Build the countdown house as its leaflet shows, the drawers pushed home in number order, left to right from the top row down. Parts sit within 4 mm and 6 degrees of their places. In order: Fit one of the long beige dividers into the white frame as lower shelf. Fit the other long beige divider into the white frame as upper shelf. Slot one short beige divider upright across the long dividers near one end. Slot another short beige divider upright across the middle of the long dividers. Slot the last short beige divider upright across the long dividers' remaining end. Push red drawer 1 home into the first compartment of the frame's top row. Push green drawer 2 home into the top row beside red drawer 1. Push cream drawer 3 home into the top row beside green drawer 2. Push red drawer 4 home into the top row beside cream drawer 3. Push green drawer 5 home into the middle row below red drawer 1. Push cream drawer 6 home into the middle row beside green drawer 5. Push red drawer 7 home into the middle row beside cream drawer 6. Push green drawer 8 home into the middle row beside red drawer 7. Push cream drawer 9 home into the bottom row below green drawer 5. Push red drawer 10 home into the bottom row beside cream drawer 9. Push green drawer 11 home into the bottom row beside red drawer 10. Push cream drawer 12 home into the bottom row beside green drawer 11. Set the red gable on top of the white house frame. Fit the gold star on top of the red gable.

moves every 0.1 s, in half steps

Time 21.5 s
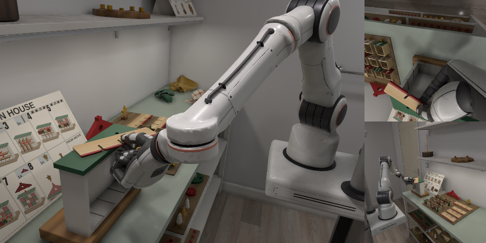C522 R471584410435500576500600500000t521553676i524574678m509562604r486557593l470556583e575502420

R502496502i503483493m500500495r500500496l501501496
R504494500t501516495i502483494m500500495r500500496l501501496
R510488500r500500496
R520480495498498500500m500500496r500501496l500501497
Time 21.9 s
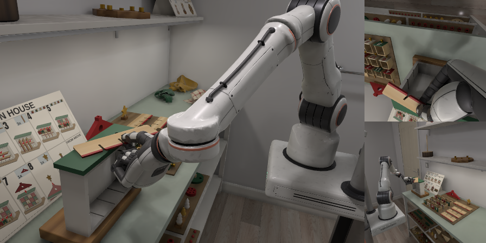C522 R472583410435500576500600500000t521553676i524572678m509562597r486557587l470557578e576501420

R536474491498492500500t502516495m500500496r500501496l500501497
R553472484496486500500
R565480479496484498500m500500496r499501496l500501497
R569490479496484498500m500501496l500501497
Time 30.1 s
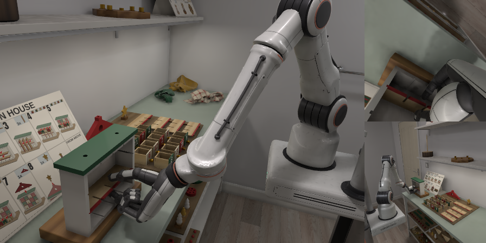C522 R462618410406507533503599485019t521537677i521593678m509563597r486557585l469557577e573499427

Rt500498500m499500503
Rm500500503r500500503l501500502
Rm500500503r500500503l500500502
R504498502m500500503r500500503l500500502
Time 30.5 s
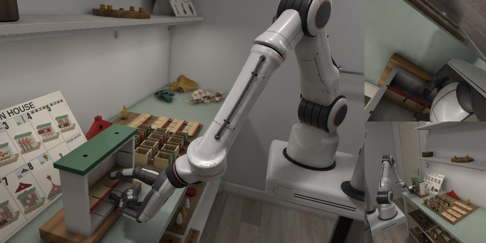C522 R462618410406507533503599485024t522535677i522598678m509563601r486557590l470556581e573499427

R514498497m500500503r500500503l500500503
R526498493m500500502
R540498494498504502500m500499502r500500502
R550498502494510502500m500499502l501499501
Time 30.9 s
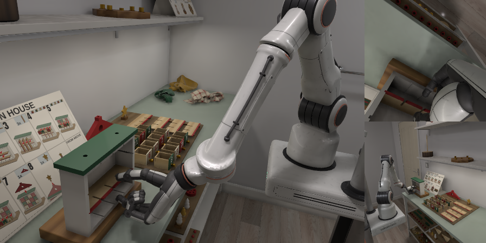C522 R468618409406507534502599485023t521535677i522598678m509563604r486557593l469556584e575498426

R553496522490520502500
R548494550484532505500
R541496574480542507500
R536494591478548509500
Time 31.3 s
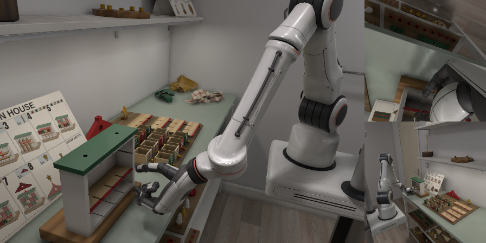C522 R480617422418510556492596472023t521535677i522598678m509562605r486557594l470555585e579495429

R532494599480552511500
R530492599481552513500
R528494601481554515500
R526494603481556515500
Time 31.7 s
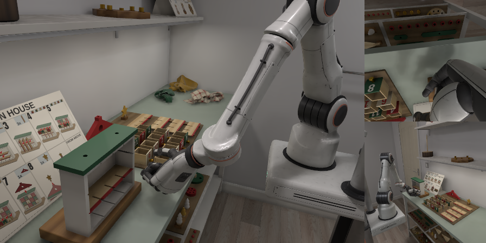C522 R487616445444514582470589465023t521535677i522598678m509562605r486557594l470555585e580492434

R520494601483558517500
R516492605483562521500
R508492608481564525500
R496492608481566527500
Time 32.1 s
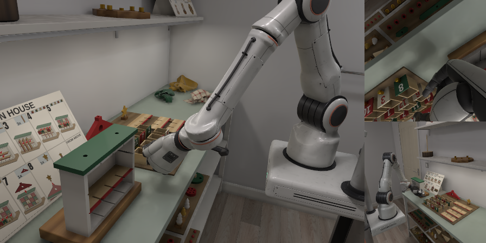C522 R492615466479520596445579471023t521535677i522598678m509562605r486557594l470555585e577492441

R482492603483566529500
R474492605485566533500
R470490605485566535500
R470490607487566537500
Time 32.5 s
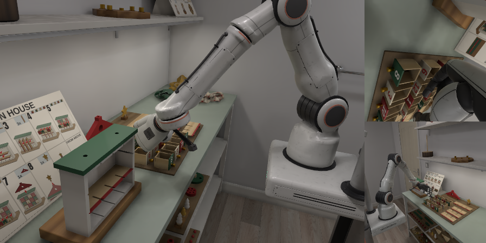C522 R489614488522533592420560497023t521535677i522598678m509562605r486557594l470555585e569495449

R468490607489562536500
R468490609492562538500
R470490611492564540500
R472490611494562542500
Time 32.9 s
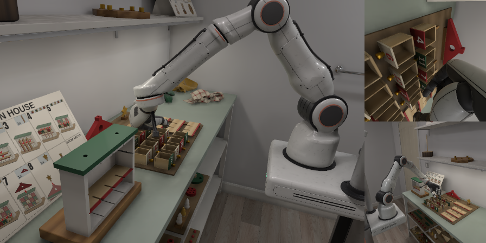C522 R484614513554553566416535540023t521535677i522598678m509562605r486557594l470555585e561500459

R473488617496562542500
R475488617498562542500
R477490617500562542500
R481490615500558542500
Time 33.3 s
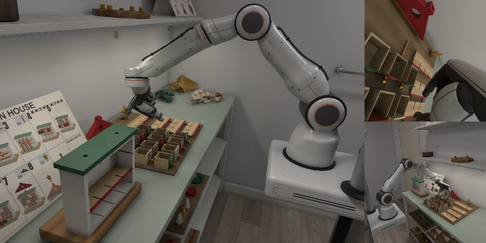C522 R479613536559573535437513577023t521535677i522598678m509562605r486557594l470555585e554507471

R481490619502560544500
R483490615504560544500
R483492615504558544500
R483492615506558544500
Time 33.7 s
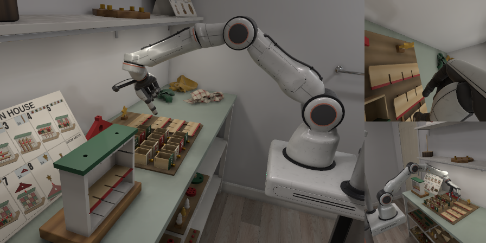C522 R474612560543590511478498597023t521535677i522598678m509562605r486557594l470555585e550517484

R485492617506558546500
R486496611506556544500
R488498611506556544500
R488506599506552544500
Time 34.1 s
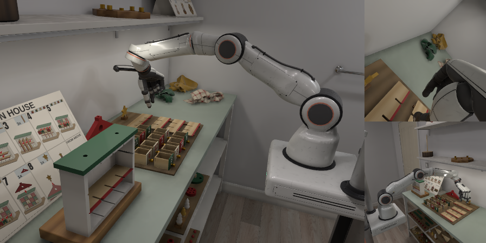C522 R469612581518598502518495598023t521535677i522598678m509562605r486557594l470555585e547531498

R491512580506546538500
R494522556505536528500
R497526530503524518500
R498520512
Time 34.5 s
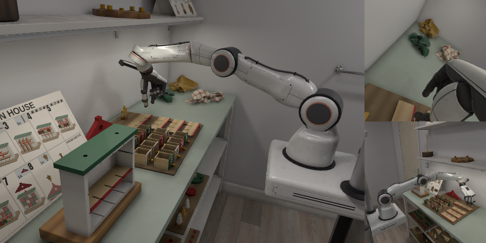C522 R466617595496600502546500589023t521535677i522598678m509562605r486557594l470555585e545544506

R500508502
hold
hold
hold
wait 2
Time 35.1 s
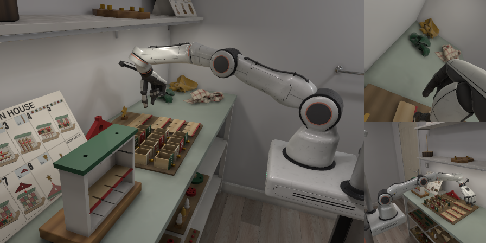C522 R466618595496600502546500589023t521535677i522598678m509562605r486557594l470555585e545545506

R502498494
hold
hold
hold
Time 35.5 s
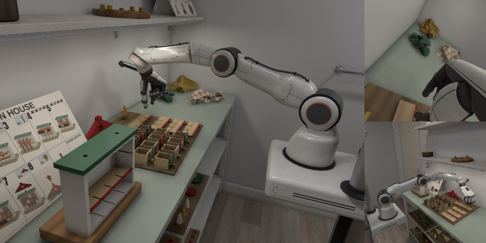C522 R466618594496600502546500589023t521535677i522598678m509562605r486557594l470555585e545544506

R504518498500502502500
R504538496
R504552496
R504552496
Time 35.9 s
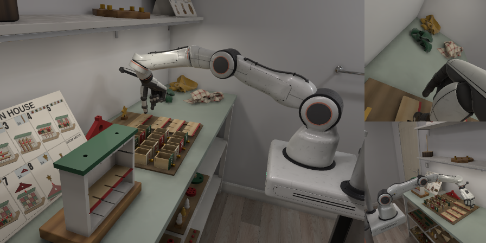C522 R466627594495600502546500589023t521535677i522598678m509562605r486557594l470555585e545546506

R504538498
R504520500
R502508502
R502504500
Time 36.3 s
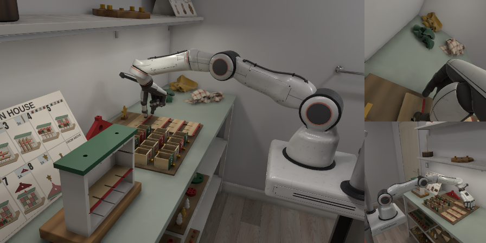C522 R467632594495600502546500589023t521535677i522598678m509562605r486557594l470555585e545548506

R502504500
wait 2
R502504498t500503500i499498500
Rt500505500i499496500
hold
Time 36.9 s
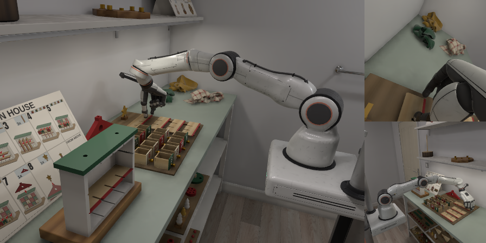C522 R466632594495600502546500589022t521536677i521597678m509562605r486557594l470555585e545548506

Rt501505500i500495500
Rt500499500i500495500
Rt500498500i500495500
Ri500495500
Ri500494500
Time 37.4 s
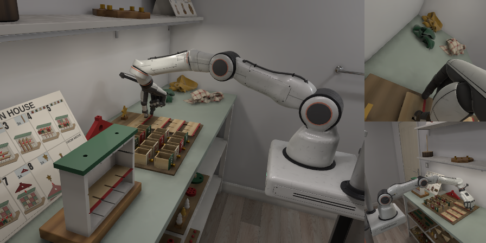C522 R466632595495600502546500589016t521538676i521591678m509562605r486557594l470555585e545548506

Ri501494500
Ri501493499
Rt500501500i500497499
Rt501505499i501493498m500500499r500500499l500500499
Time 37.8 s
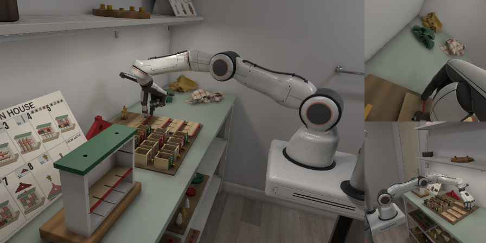C522 R467632595495600503546500589016t521537677i522588679m509562605r486557594l470555585e545548506

Rt501510498i502489497m500500495r500500496l501500496
Rt501512497i502487496
Rm500500495r500500496l501501496
R502498496m500500496r500500496l501501496
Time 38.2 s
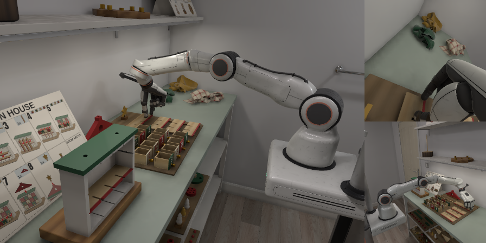C522 R467632595495600503546500589016t521538676i522588679m509562600r486557590l470556581e545548506

R504490496m500500496r500500496
R502472498m500500496r500501496l500501497
R500454496m500500496r500501496l500501497
R495440482500498500500m500500496r500501496l500501497
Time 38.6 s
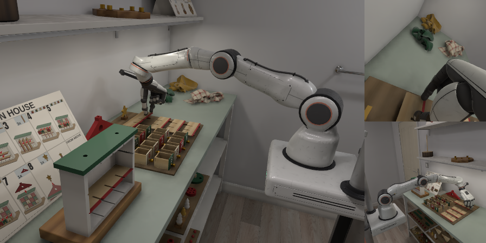C522 R466627594495600503546500589016t522538676i522587678m509563595r486557585l470557576e545545506

R491436466500496500500m500500496r499501496l500501497
R496436444500492500500m500500496l500501497
R505446424500492500500m500501496r499502498
R516454411500492500500
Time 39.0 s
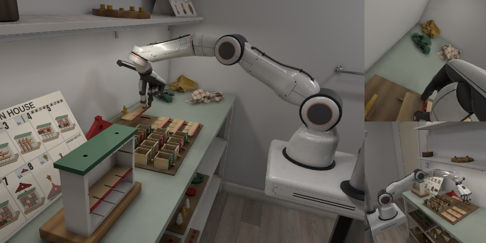C522 R465614583494600503542500591016t522538676i522587678m510563590r486558581l469558573e548529499

R524462401498492500500r500502498l500501499
R530466401498492500500
R532468401498492500500
R530466401498492500500
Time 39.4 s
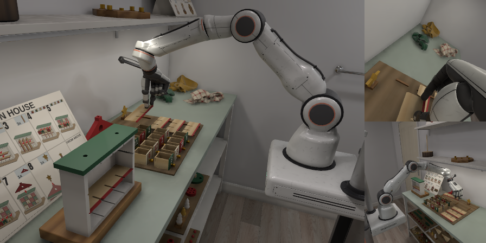C522 R471607562493600503536500593016t522538676i522587678m510564589r486560580l469559572e557509487

R528462401498492498500
R526458403498492498500
R524456403498492498500
R522454405498492498500
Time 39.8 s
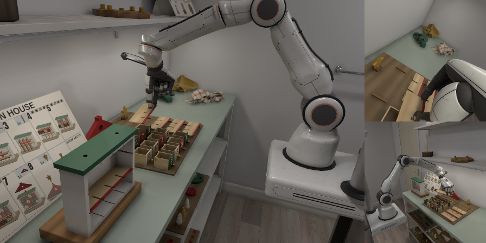C522 R476600543493600503531499595016t522538676i522587678m510564589r486560579l469559572e568497476

R520454407498492498500
R522450405498492498500
R520450405498490498500
R514448407496492498500
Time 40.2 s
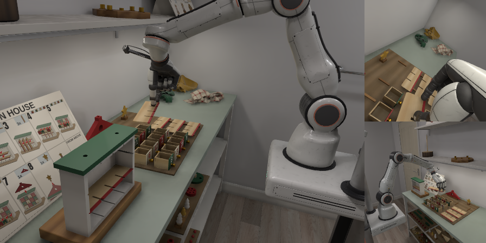C522 R481588519492600503523499597016t522538676i522587678m510564589r486560579l469559572e578489467

R508446408496492498500
R500440408498492500500
R494438410498492500500
R486440410498490498500
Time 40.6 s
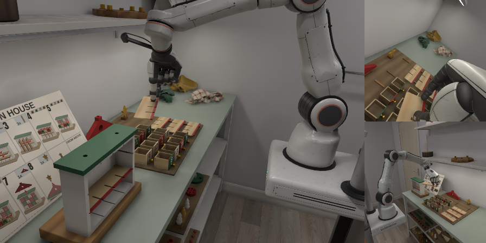C522 R481576499492600502517499598016t522538676i522587678m510564589r486560579l469559572e585486461

R480448411498490498500
R474462405496492500500
R472476401496492500500
R472488399498490500500
